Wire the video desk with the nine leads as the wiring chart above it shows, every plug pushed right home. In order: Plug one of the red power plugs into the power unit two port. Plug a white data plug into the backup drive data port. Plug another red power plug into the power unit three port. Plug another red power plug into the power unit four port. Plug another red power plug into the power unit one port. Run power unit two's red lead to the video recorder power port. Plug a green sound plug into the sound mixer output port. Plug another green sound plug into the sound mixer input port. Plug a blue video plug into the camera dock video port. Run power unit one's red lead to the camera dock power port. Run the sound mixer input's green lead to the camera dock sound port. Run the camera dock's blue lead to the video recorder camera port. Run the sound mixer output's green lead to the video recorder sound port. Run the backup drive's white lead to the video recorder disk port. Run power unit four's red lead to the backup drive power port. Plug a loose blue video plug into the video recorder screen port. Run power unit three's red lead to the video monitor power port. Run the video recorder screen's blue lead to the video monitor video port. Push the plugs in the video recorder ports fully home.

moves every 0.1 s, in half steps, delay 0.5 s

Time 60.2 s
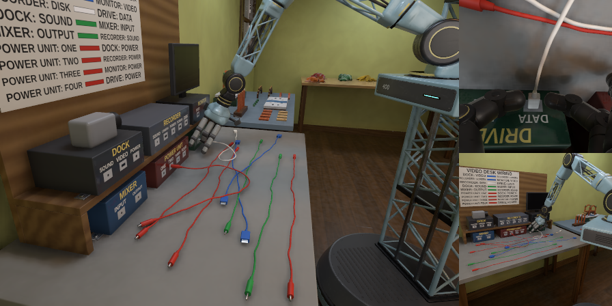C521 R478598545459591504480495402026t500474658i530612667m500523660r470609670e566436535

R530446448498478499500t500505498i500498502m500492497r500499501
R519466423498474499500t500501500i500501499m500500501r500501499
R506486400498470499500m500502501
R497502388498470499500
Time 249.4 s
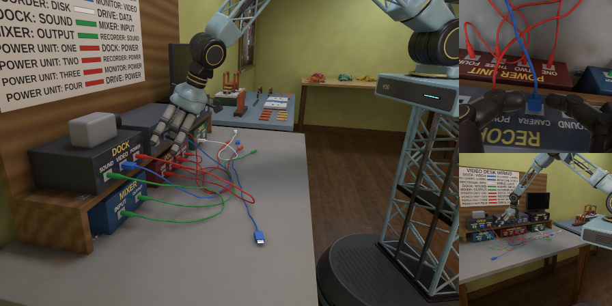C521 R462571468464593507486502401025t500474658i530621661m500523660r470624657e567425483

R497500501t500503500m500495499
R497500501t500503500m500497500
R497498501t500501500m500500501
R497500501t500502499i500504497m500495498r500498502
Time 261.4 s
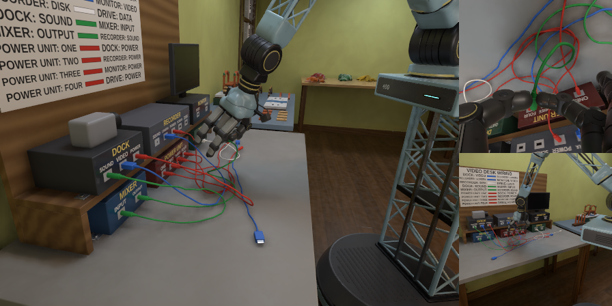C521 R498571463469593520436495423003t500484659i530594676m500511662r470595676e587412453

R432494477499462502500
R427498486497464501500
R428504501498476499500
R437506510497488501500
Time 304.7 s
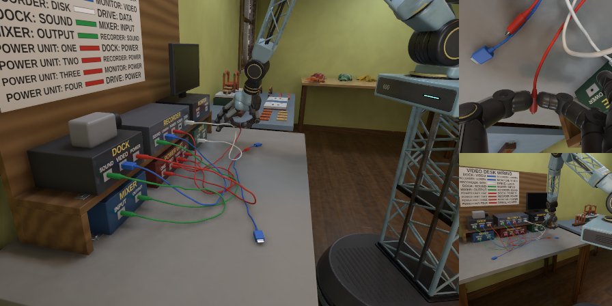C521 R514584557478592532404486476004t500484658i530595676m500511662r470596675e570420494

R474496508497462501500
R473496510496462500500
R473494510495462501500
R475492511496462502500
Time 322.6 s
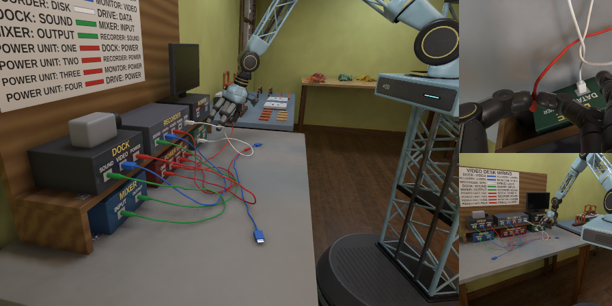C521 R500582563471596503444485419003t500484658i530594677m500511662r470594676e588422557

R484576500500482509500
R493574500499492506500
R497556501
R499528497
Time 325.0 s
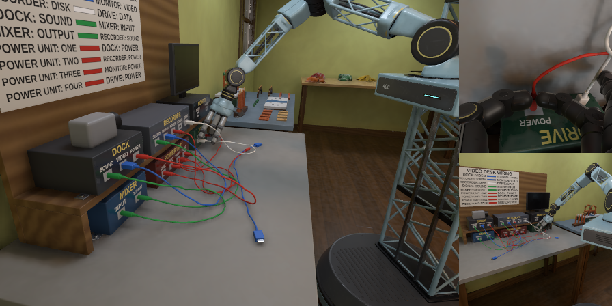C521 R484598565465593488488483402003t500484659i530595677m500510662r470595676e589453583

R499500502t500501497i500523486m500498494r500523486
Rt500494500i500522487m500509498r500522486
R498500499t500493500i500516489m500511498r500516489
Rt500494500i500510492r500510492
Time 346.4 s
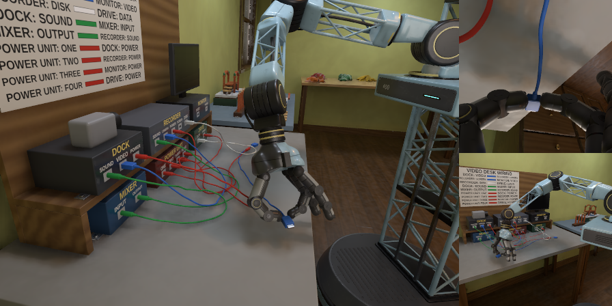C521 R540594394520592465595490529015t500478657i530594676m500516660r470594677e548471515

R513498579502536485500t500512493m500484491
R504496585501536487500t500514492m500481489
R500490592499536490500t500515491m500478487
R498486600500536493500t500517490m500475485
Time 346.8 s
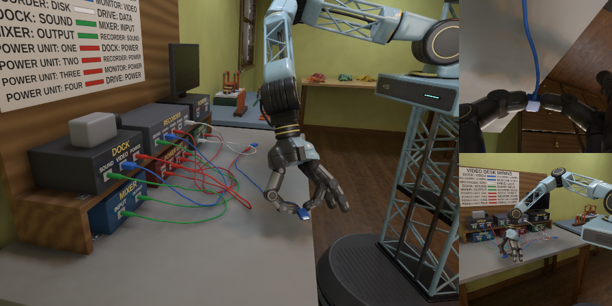C521 R549593402520591464597486519015t500478657i530594676m500516660r470594677e550466520

R496480604500538496500t500519488m500473482
R492474606499538497500
R490472607500538500500t500521488m500470482
R486472605500538500500
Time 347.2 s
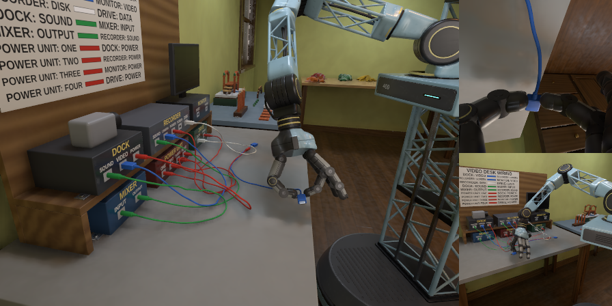C521 R552592419518589459597477493014t500478657i530594676m500516660r470594677e556459533

R479470597502538501500
R473470593503538502500
R464472583502538504500
R458474577502538504500
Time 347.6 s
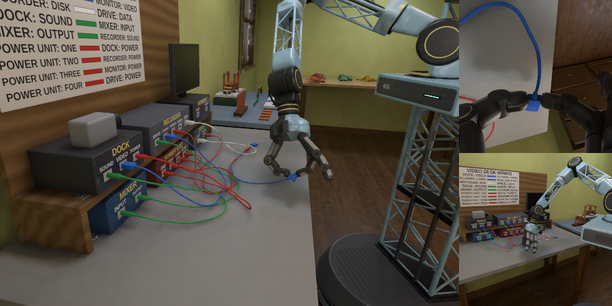C521 R550587444506589454589475463014t500479657i530594676m500516660r470594677e570442551

R449474570504538505500
R442476561507538504500
R435478550507538504500
R427480543507538504500
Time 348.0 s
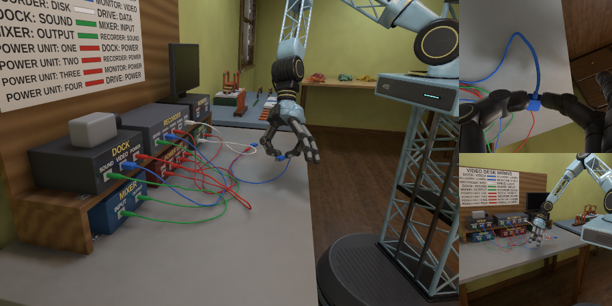C521 R544580463492589456575476439014t500480658i530594676m500517661r470594677e583427556

R423480539509538505500
R418482534509538505500
R417482529510536503500
R416486526511536504500
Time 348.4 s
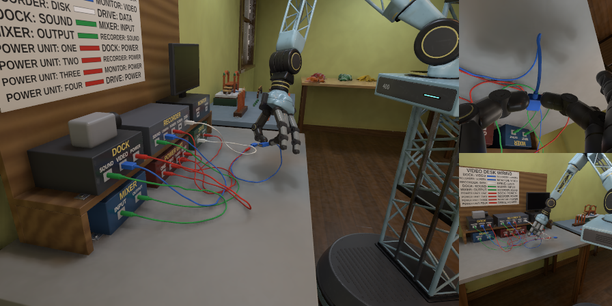C521 R534576476479590462558480421014t500480658i530594676m500517661r470594677e588417550

R414488522511534504500
R412490517512534502500
R413492515512534502500
R410496516513534501500e471516394
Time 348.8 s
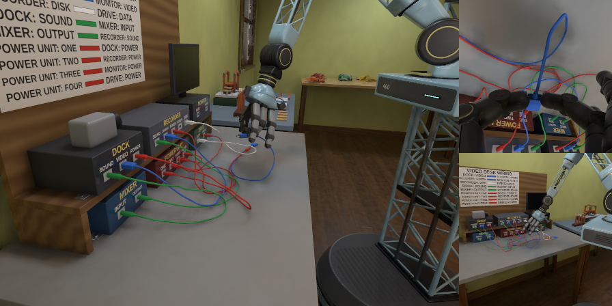C521 R515572485467591475532486406014t500480658i530594676m500517661r470594677e587408530

R403498513516534500500e466530402
R410504516513524501500e465536432
R429506512509512500500e469534466
R462506510e481522485
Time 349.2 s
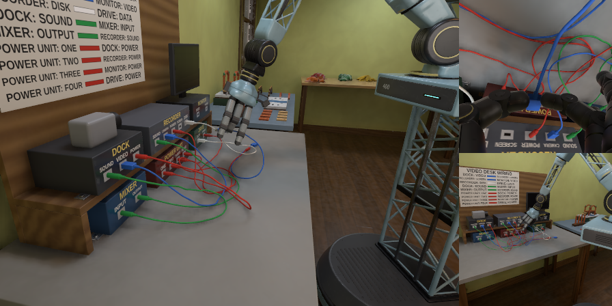C521 R499570490462592488511492401014t500480658i530594676m500517661r470594676e583407515

R487504502503502502500t500519487m500471482e493508489
Rt500517488i500499500m500474484r500499500e499500490
Rt500514490i500496502m500479488r500496501
Rt500511493i500495502m500484493r500495502
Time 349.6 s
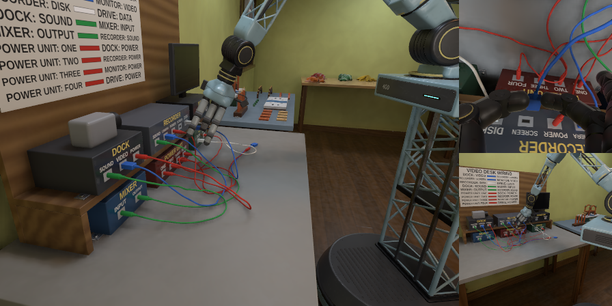C521 R478570494461592504490500400014t500480658i530594676m500517661r470594676e575414499

Rt500510493i500498501m500485493r500499501
Ri500501499r500502500
hold
Ri500503499r500502499
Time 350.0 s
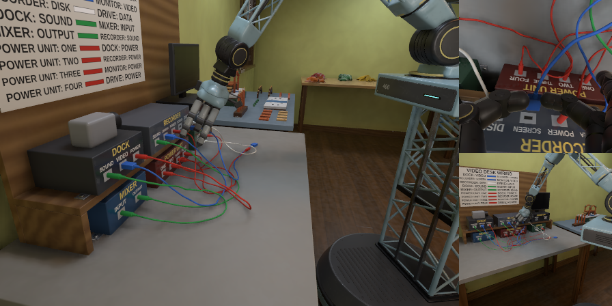C521 R477570494460592506489502401014t500480658i530593677m500517661r470593677e574415498

R489500503499500497500
R474498508496500495500
R467496513494500494500
R470496513496500495500t500511494m500484492r500501499
R476496505t500510494m500485493
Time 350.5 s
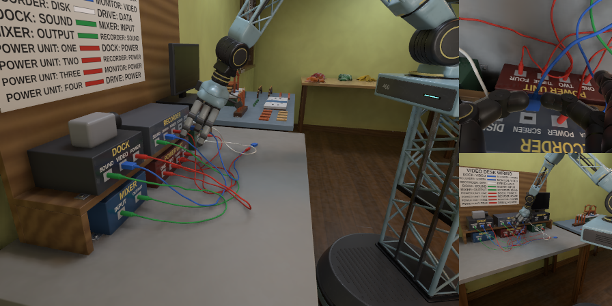C521 R477571494460592506489502401014t500479657i530591677m500517662r470593677e574415498

R483498502
R486502504
R481500505i500501500m500484492
R475500504t500512492m500480489
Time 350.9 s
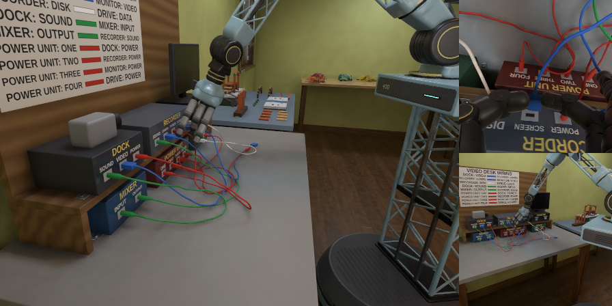C521 R472570496463593504489500401014t500480657i530594677m500517662r470594677e571419508

R475500504t500513494m500475484
R482502503t500514493m500472481
Rt500516491m500470479
Rt500518489m500468477
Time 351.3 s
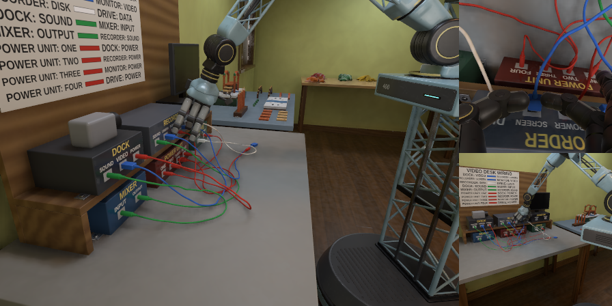C521 R469570497464593503490500401014t500480657i530594677m500517662r470594676e571420509

Rm500468478
hold
R499500502
R514500499
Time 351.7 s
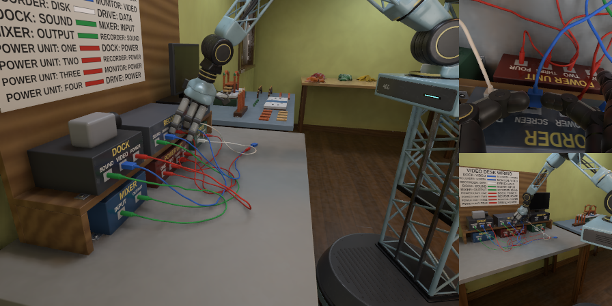C521 R467570497464593503490500401014t500480657i530595677m500517661r470594676e570422510

R528502495
R537500491t500517490m500471480r500499501
R527500493t500514492i500498501m500476485r500496502
R513500498t500511494i500496501m500481489r500493503
Rt500509495i500498501m500484491r500496501
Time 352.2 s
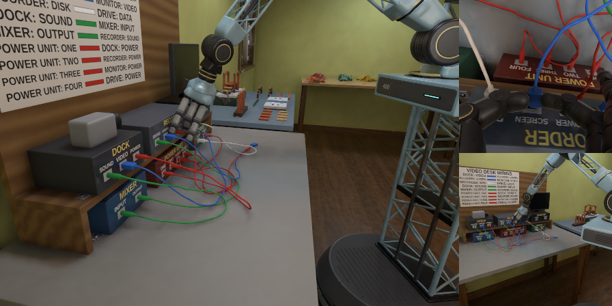C521 R467570497464593503490500401013t500480657i530595677m500517661r470594676e570421510

Ri500499500r500501500
Ri500501499r500504499
hold
R504500500
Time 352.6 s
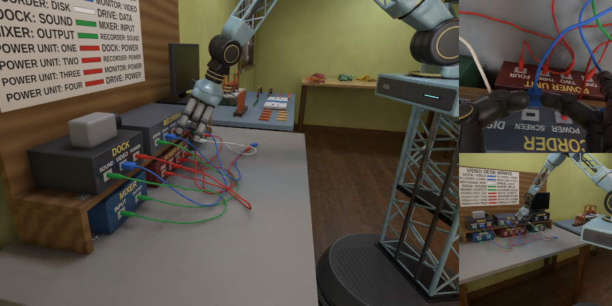C521 R473570495464593503489499401013t500480658i530593677m500516661r470591678e572418507

R518498497
R537496491498498499500i500502499m500485492r500501499
R563494483499492497500
R585498477500486493500
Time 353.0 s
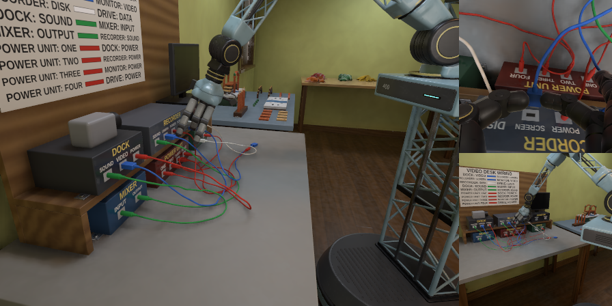C521 R473570495464593503489499401013t500479658i530592677m500516661r470593677e572418507

R597502468500478493500
R599510464500474493500t500512493m500482490
R601516461500470491500t500513492m500479488
R598516457500470491500t500515490m500476485
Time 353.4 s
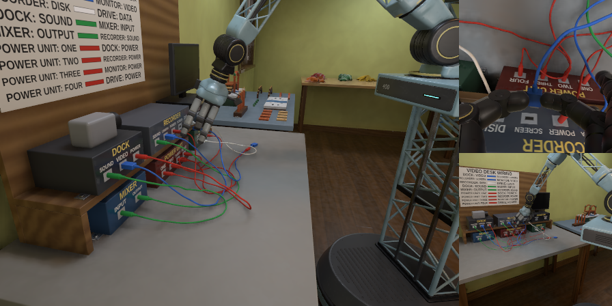C521 R481570494464593502492499400013t500479658i530594676m500516661r470593677e576414506

R596518456500470493500t500517489m500474483
R596520453500470493500t500519488m500471481
R597522452501468494500t500520487m500470479
R595522451501468494500
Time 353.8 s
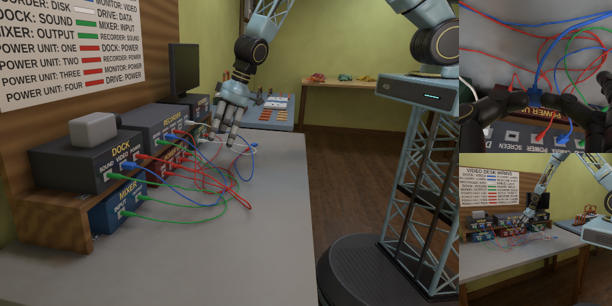C521 R501571486469595496510499400013t500479658i530594676m500516661r470594676e582407506

R593522447501468494500
R589524445501466494500
R587526441501464494500
R582526436503464495500
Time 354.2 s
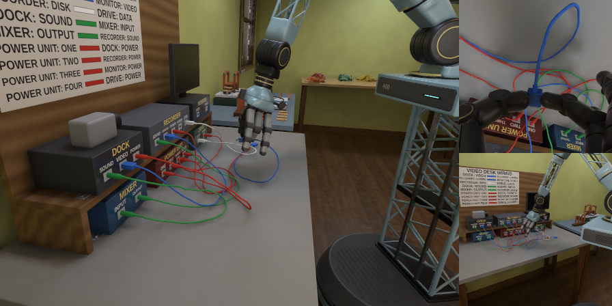C521 R522575476475596490532499405013t500480658i530594676m500516662r470594676e585404502

R572524435503464495500
R560524428503464495500
R542522427502462497500
R526520423502462497500
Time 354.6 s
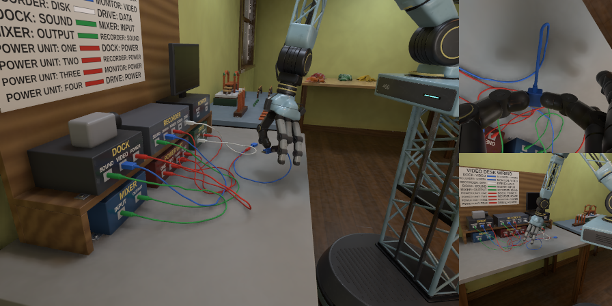C521 R541580464481597486554498416013t500480658i530594676m500516662r470594676e586403492

R505518415501464498500
R485516413499464497500
R469512409498464499500e441554551
R454506407496464500500e442562550
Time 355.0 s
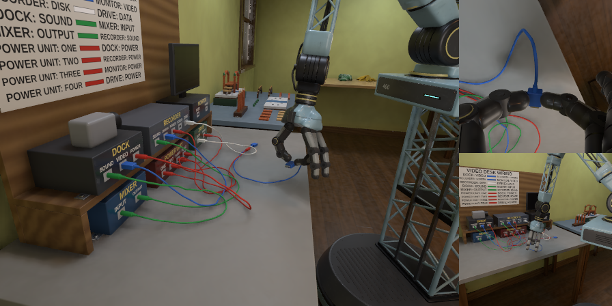C521 R554585450488598484575498434013t500480658i530594676m500516662r470594676e585405479

R452502403495466501500e442568545
R449500404492468502500t500520486m500470480e443572543
R450500407489468503500
R454504407487468502500
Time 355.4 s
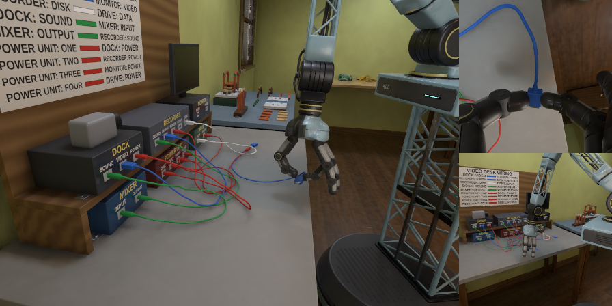C521 R553588433494598483588497453013t500480658i530594676m500516662r470594676e579411481

R454514419484468500500
R453528437483470502500
R458542469486478501500
R469544489490486501500
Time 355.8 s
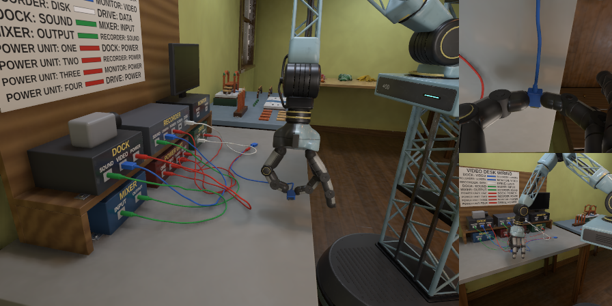C521 R541589411498597477598497480013t500480658i530594676m500517662r470594676e564429492

R483528502
hold
R500500500t500518487m500472483
Rt500515490i500498501m500477488r500498501
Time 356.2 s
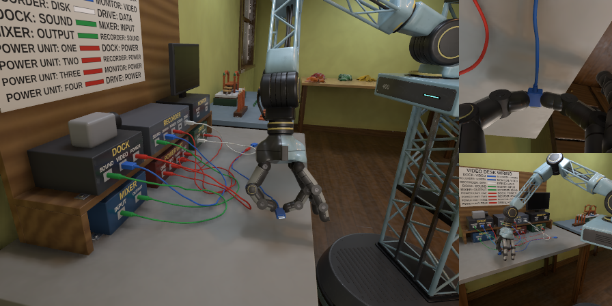C521 R533593397504595469600496501013t500480657i530594676m500517662r470594676e555445498

Rt500512492i500495502m500483491r500495502
R502504501t500510493i500497502m500486493r500497501
R502514501i500500501r500500501
R502524501i500502499r500502499
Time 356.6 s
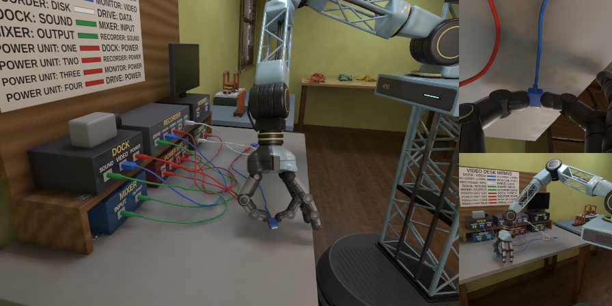C521 R530598397505594466600496505013t500480657i530594676m500517662r470594676e552455502

R500526500
R500520500t500506496m500491496
R501518503t500501499i500498501m500498499r500500501
R502514501t500499500i500498501m500501500r500500501
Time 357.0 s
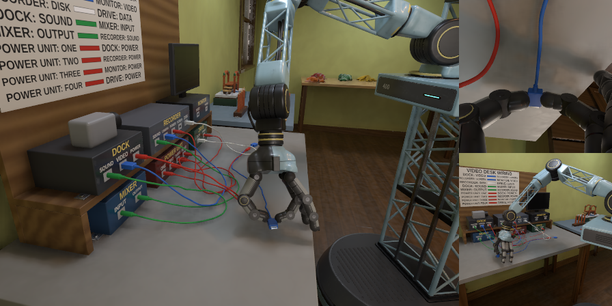C521 R530599397505594466600497504013t500480657i530592678m500517662r470591678e551455501

Ri500498501
R502510501t500499500i500498501m500501500r500499500
Rt500498500m500501500
Rt500495500i500498502m500504500
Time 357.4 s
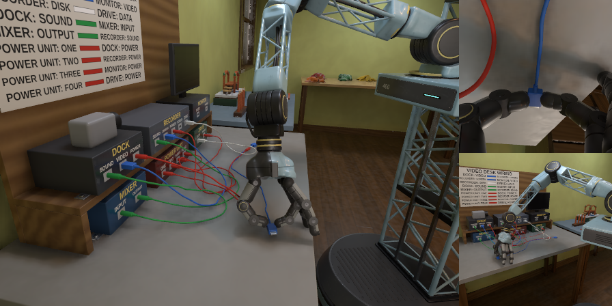C521 R530602397507594467600495504013t500480657i530595675m500517662r470592677e550458501

Rt500493500i500509496m500508498r500515492
Ri500516492r500520489
Rt500497500i500524484m500504498r500520488
Ri500520485r500515490
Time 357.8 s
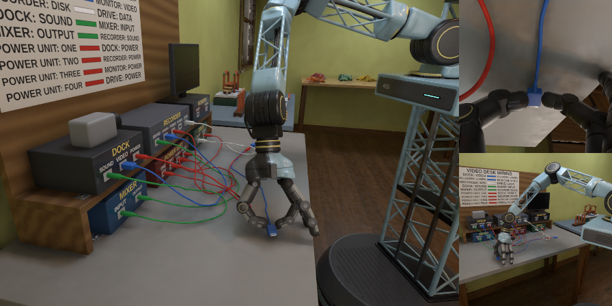C521 R530602397508594467600493505016t500479657i530596675m500518663r470592678e550460502

Rt500500501i500510492r500512492
Ri500506495r500509494
Ri500502498r500506495
hold
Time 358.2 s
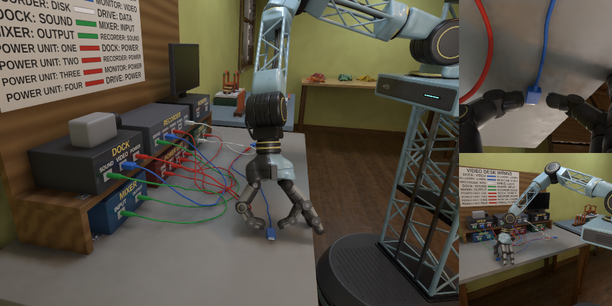C521 R530603397507594467600495505030t500473657i530614666m500525661r470610668e550459501

Ri500501499r500503497
Ri500503497
Ri500503497r500504496
R500494500
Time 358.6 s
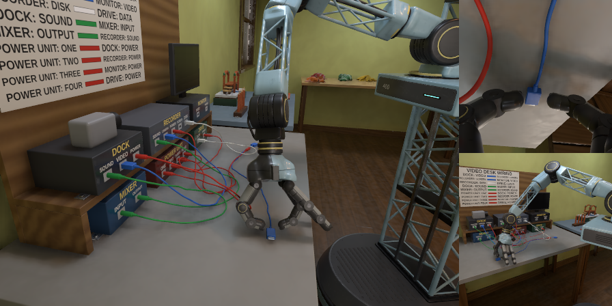C521 R530603397505594466600496504030t500472658i530623658m500526660r470622659e550458500

R499480502498500496500i500503497r500504496
R499472506494500494500r500503497
R498478512493500492500m500499500
R499486511493500492500
hold
R501498503498500496500r500503497
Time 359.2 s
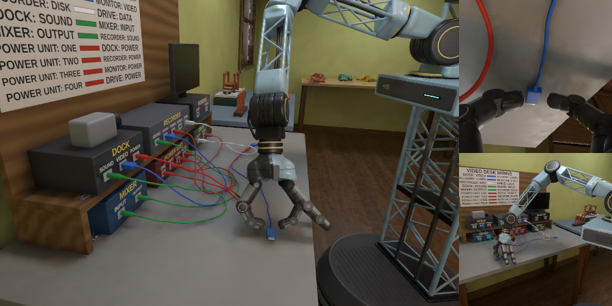C521 R530603397505594466600496505030t500472658i530622659m500526660r470622660e550458500

hold
hold
R502516497500510500500r500503497
R503532495500520500500
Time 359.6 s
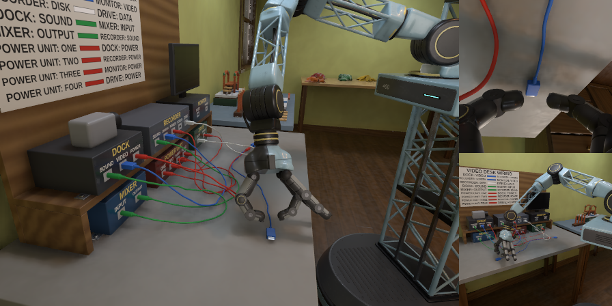C521 R530598399510592462600491505029t500472658i530622659m500525660r470621660e550461510

R503540495500520500500r500503497
R501536498499514502500r500503497
R500524500499508502500r500503497
R500514500t500502500i500502498m500498500r500507494
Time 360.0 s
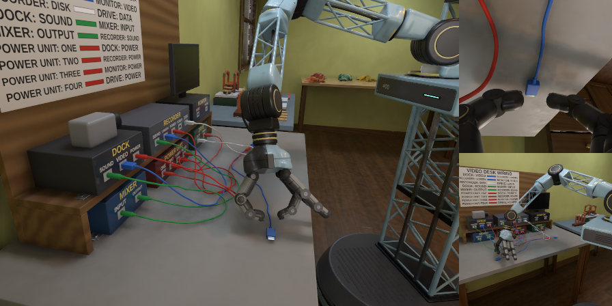C521 R530598399511592461599490504029t500472658i530622659m500525660r470620661e550462511

R502514501t500504501m500495500
R503514502t500503502
Ri500503497m500495500
Rt500502502m500495500
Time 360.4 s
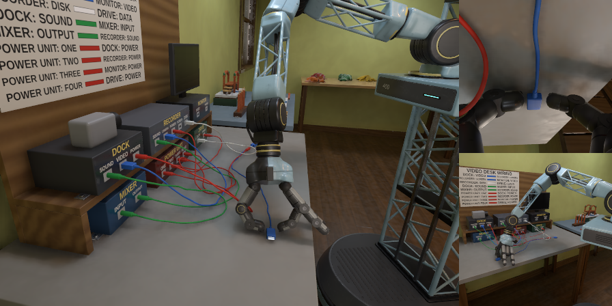C521 R530606398505591460599491491028t500473657i530622659m500525660r470617663e550460503

Rm500495500
Rt500497502m500499500
Rt500505499i500502498m500488494r500498502
Rt500513495i500499501m500478486r500495505
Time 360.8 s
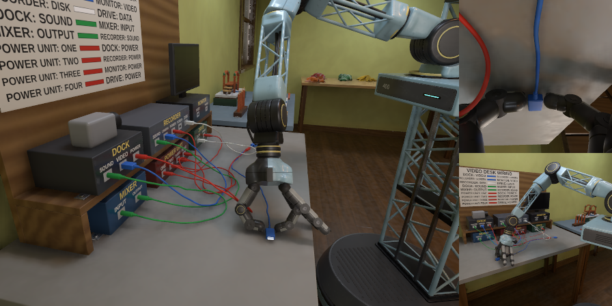C521 R529606398504592460599492491020t500476656i530621660m500520660r470624657e550459502

Rt500519492i500495504m500471480r500491508
Ri500493505r500492507
Ri500492506m500472481r500492506
Rt500519492i500492506m500471481r500492506
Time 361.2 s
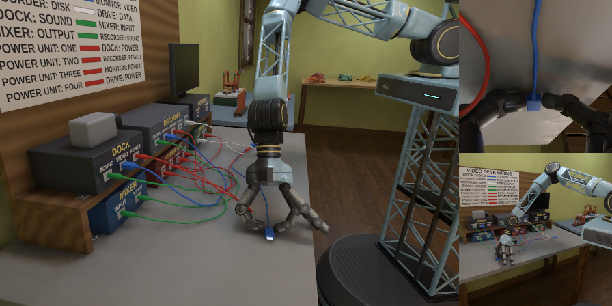C521 R529606398504592460599492491017t500476656i530620661m500516660r470624657e550459502

hold
Rt500519491r500498501
hold
hold
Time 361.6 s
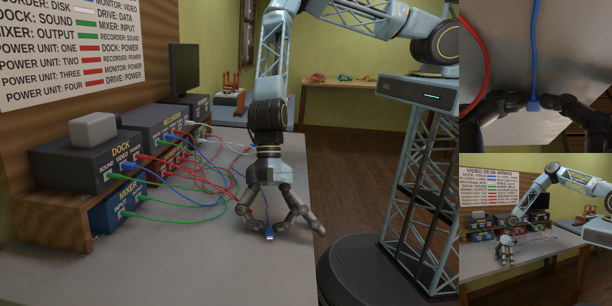C521 R529606398504592460599492491015t500477656i530615665m500515659r470614666e550459502

R504514500501500498500t500520491m500471480r500497502
R504512500r500495503
R504506500
R504498500
